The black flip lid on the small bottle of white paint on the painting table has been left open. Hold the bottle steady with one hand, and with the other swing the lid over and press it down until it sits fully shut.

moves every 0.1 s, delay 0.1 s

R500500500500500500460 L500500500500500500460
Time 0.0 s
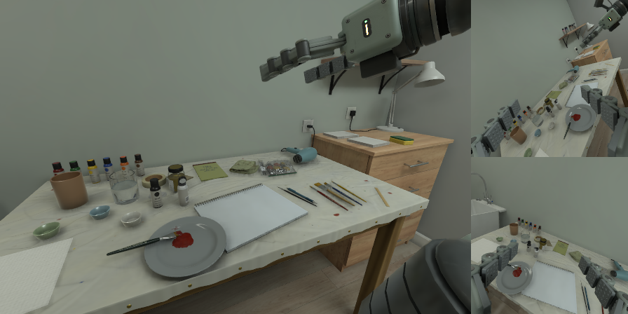C520 R523498342438531572576500565116e615544301 L443499282532507594589532467116e387572222

R499502501500499500460 L500502503499500500460
R497506504500498500460 L501504507499499500460
R493512508500497499500 L503508515497499499500
R490518512499496499460 L504513523495498499500
R486526517499494498500 L505518532493497499460
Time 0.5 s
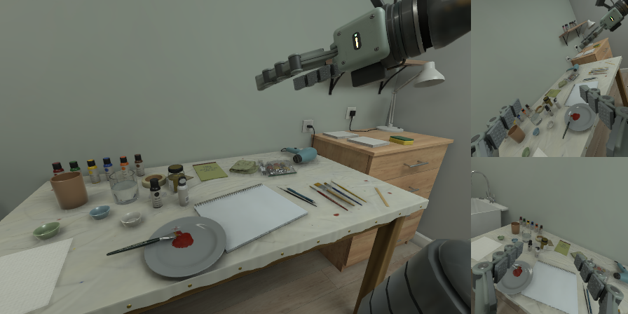C520 R520503346435532569573500568089e616547299 L444503289531511595590530467102e388573224

R483532521499492498500 L506522538492496498460
R481536523499491498500 L507525543491496498460
R480537523499490497500 L507526544490496498460e512501520
R479537523498490497500e499502502 L507526544490496498460e514501522
R480538524498491497500e498499506 L507527544491496498460
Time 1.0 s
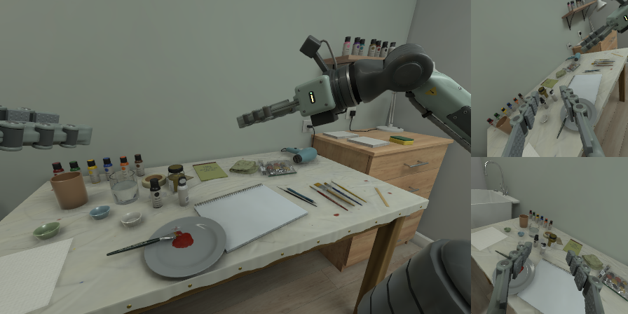C520 R510522358426537556560499580073e617550295 L448517312525527593593521470030e394573234

R480538525499491497500e497497509 L507527544491496498470
R480538524499491498500e495495512 L507526544490495498500
R479538524499490498500e494495516 L507525544490495498500
R480538524499490497500e492494520 L507525544491496498500
R480537525499491497500e489492524 L507526544491496498500
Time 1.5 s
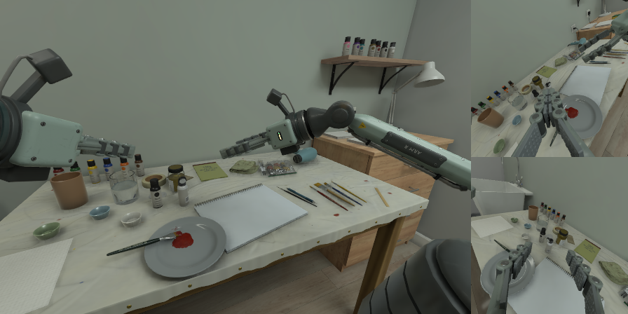C520 R498543372419542541544498590073e614547303 L452531336518543589596512474000e402571245

R480538525498491497500e489494525 L507526544491496498500
R480538524498491497500e486494527 L507525544491496498500
R479537524499491497500e484494528 L507525544491495498500
R479537524499491497500 L507525544491495498500
R480537524499491497500 L507525544491496498500e515478519
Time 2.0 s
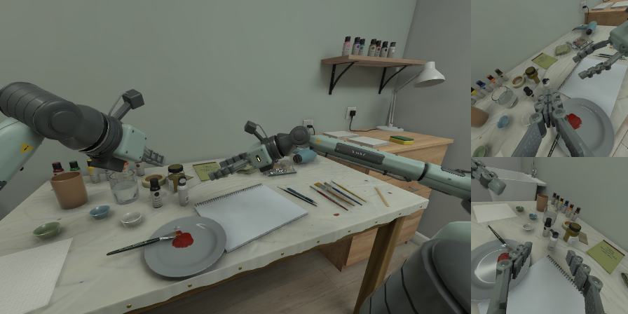C520 R486565386415547523526499597073e606544318 L456546363513559580598504481000e413566257

R483533522499492498500 L506523539492497498500e509471516
R486526518499493498500 L505519532493497498500e508472513
R489519513500495498500 L504513524495497498500e510480511
R493513509500497499500 L502508516497498499500e507486507
R496507504 L501504508
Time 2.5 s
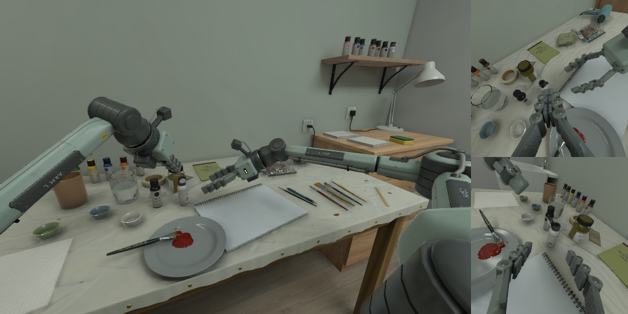C520 R480577394414550513515500599073e596541329 L459555377511567573599501485000e419553264

hold
R500500500
hold
hold
R497501501 L500501501
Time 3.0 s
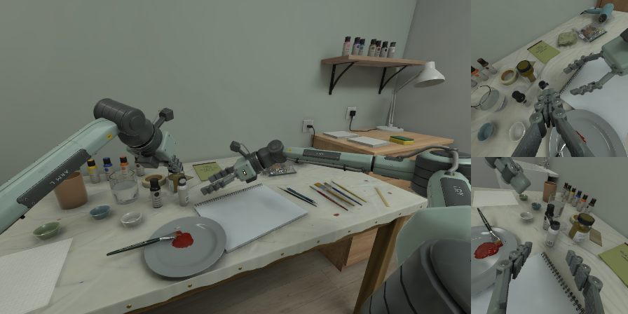C520 R480577394414550513516500599073e596540330 L459555378511567574599500485000e419553264

R493504502 L500504502
R485511505 L500509503
R476516508 L500513504
R470518508 L501518505
R468517507 L501522506
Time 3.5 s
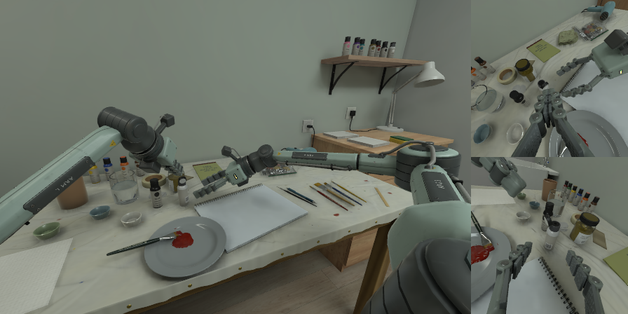C520 R470583397414550513515500599073e588538337 L459561379511567573599500485000e420555264

R470515506 L501521506
R475511504 L500519505
R482508503 L500514504e498500499
R487506502 L500509502e495495499
R492503501 L499504501e496495499
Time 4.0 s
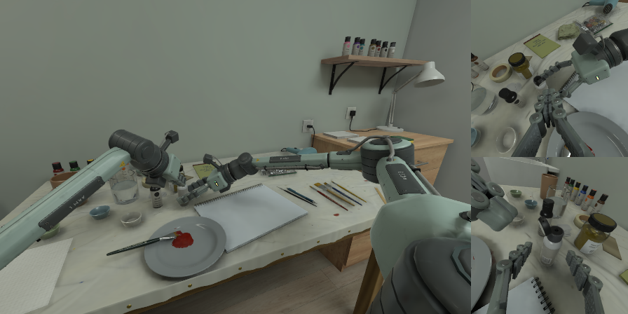C520 R457589400414550513515500599073e577538344 L459570382511567574599500485000e419557264

R496501500 L500501500
hold
hold
R500500500500500500460
R500500500500500500460
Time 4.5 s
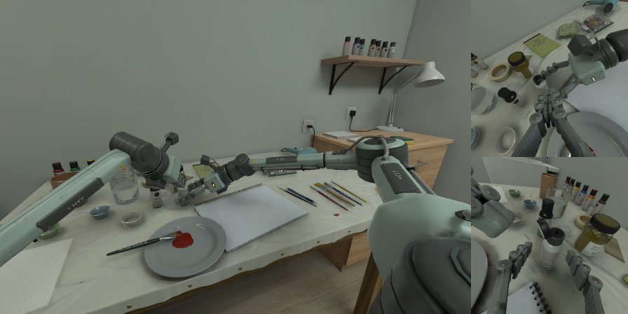C520 R456590400414550513516500599073e576538344 L459570382511567574599500485000e419557264

R500500500500500500460
hold
R500500500500500500464
hold
hold
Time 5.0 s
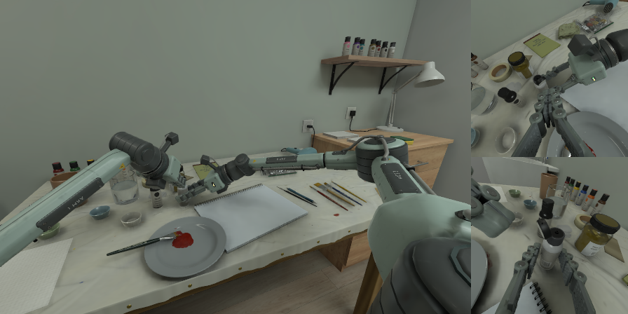C520 R456590400414550513516500599032e576538344 L459570382511567574599500485000e419557264

hold
hold
R500500500500500500496 L500502502
L500504506
L501506510
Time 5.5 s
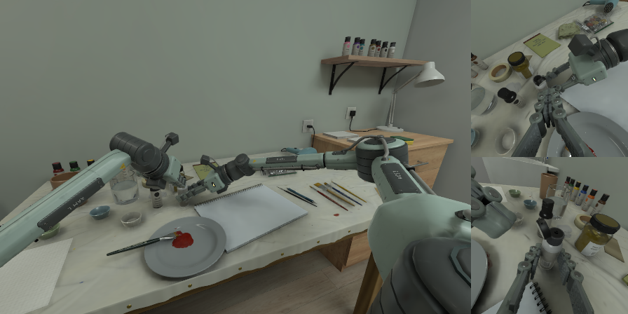C520 R456590400414550513516500599032e576538344 L459571384511567573599500485000e420557264

L501507514
L499504515
L497497513
L495492511
L496491511
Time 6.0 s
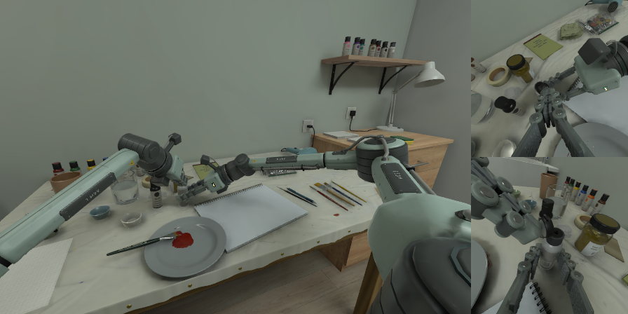C520 R456590400414550513516500599032e576538344 L458571390511567573599500485000e426553268

L496493511
L496494512
L496495512e510486507
L495496512e507479506
L500500511500501500500e504468505
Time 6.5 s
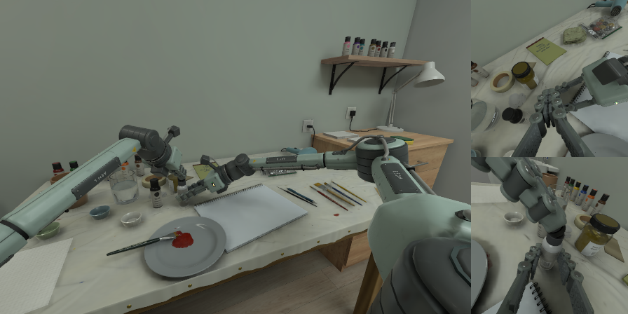C520 R456590400414550513516500599032e576538344 L456568397511567573599500485000e431545271

Re500502500 L499503509e502459502
Re500498500 L491503507500499500500e502467499
L489506503e500488499
R500500500 L497512500e499501499
L499516499e498507500
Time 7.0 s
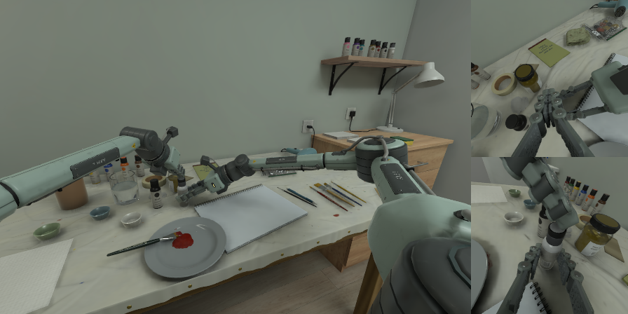C520 R456590400414550514516500599032e576538345 L454569400511566574599500485000e431533272

L499519499
L499521499
L499523499
hold
hold
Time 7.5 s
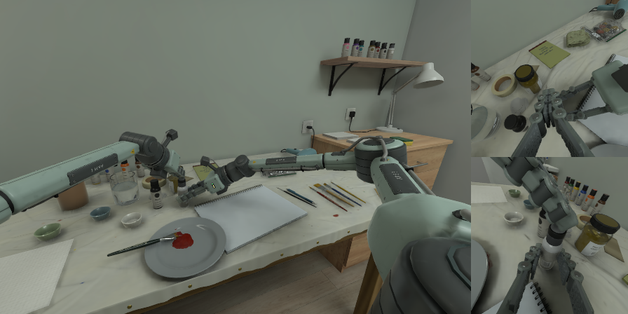C520 R456590400414550514516500599032e576538345 L454571401512564576599500485000e430535272

L499518499
L499512499
L499501499
L499490497
L498481488
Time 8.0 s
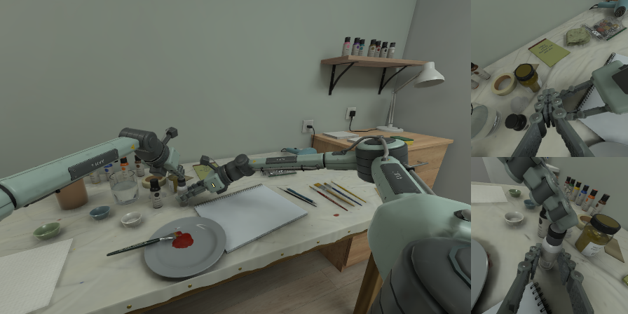C520 R456590400414550513515500599032e576538344 L454568400511567573599500485000e431533271

L498476478
L495478472
L496481472500500500500
L497486478
L499491486
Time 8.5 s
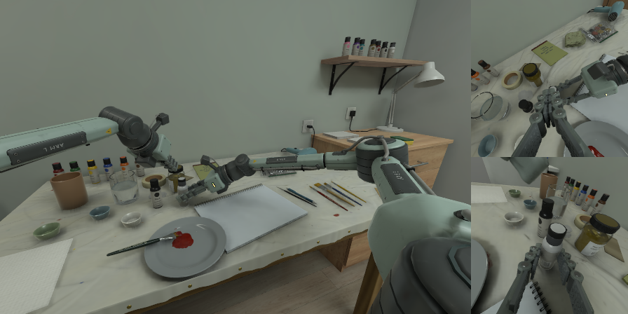C520 R456590400414550513516500599032e576538344 L452557387510567574599500486000e415524262

L500497494
L500499498
hold
hold
R500500500500500500540 L500500500500500500540
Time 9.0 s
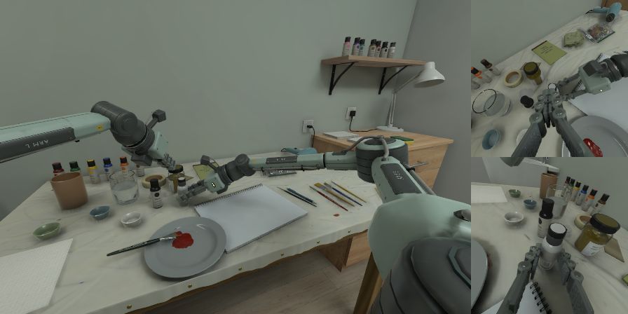C520 R456590400414550513516500599032e576538344 L452557385511567574599500485000e414523261

hold
hold
hold
hold
hold
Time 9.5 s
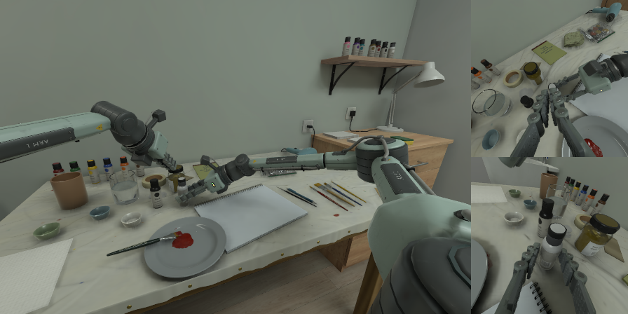C520 R456590400414550513516500599053e576538344 L452557385511567574599500485015e414523261

hold
hold
R501500500
R504498499 L500499499
R509496499 L500498497
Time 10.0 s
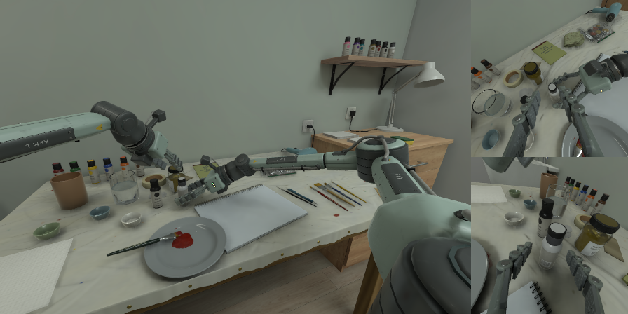C520 R457590399414550513516500599073e577538344 L452556385511567574599500485040e414523261

R518493498 L499496494
R525489496 L499494491
R528486495 L499491488
R530484495 L498490486
R534481495 L497489485
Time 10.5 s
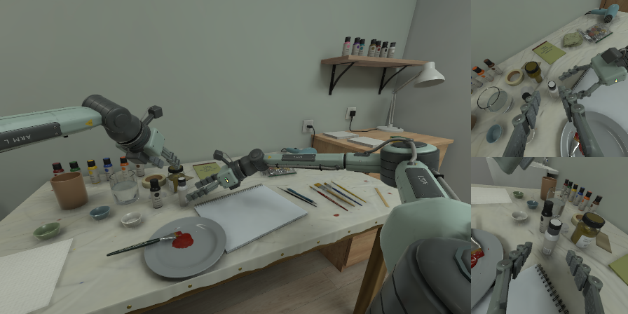C520 R470583397414550514516500599073e588539336 L451553380511567574599500485040e409520257

R537478495 L498489485
R534479495e523508478 L499491487
R528483496e517509483 L498494490e494493492
R518488497 L499496494
R511492498 L499496496
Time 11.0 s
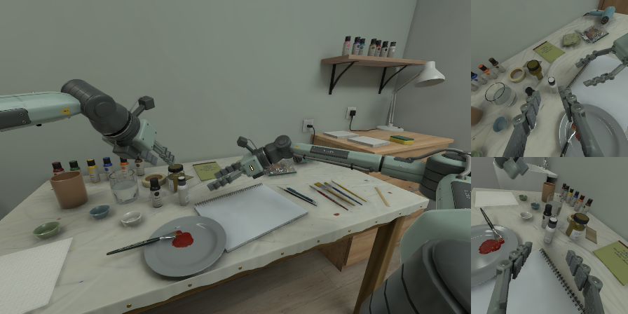C520 R487573395414550514516500599073e599542326 L450548373511567574599500485040e405516253

hold
R501500500
hold
L501500500
hold
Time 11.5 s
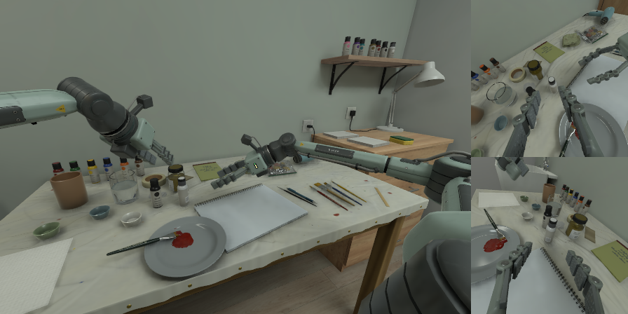C520 R488572395414550513516500599072e600542325 L450547373511567574599500485040e405516252

hold
hold
hold
hold
hold
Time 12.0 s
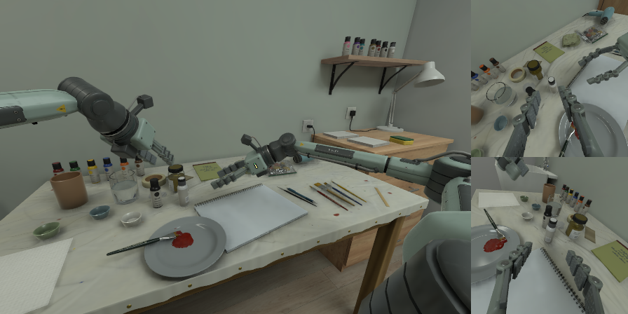C520 R488572395414550513516500599073e600542325 L450547373511567574599500485040e405516252

hold
hold
hold
hold
hold
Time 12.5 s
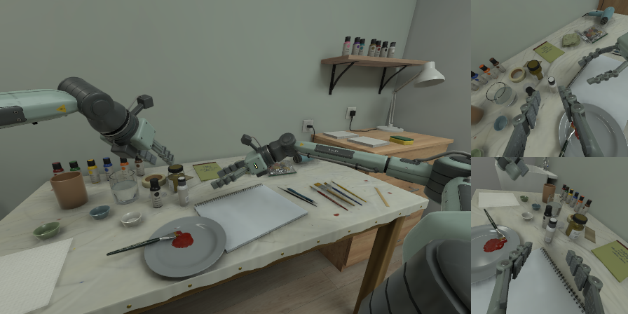C520 R488572395414550513516500599073e600542326 L450547373511567574599500485040e405516252

hold
hold
hold
hold
hold
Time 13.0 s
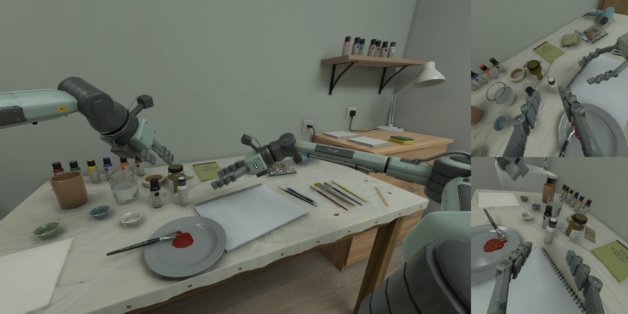C520 R488572395414550513516500599073e600542326 L450547373511567574599500485040e405516252

done
